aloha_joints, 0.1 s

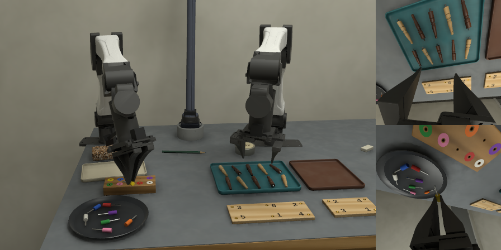R joints 20 33 73 48 83 -25, 516 -129 79, 37 26 -89, -71 70 -9, 9. L joints 15 25 79 72 87 -2, 401 200 94, 5 -7 -100, 29 95 -5, 75. Camera 1370 57 517, -94 -5 -33, -5 100 -1
[0.264, 0.438, 1.386, 1.255, 1.517, -0.030, 1.00, 0.355, 0.575, 1.274, 0.840, 1.453, -0.436, 0.11]

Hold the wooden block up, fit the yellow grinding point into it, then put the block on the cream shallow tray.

[0.353, 0.446, 1.380, 1.213, 1.493, -0.076, 1.00, 0.332, 0.381, 1.549, 0.623, 1.412, -0.430, 0.00]
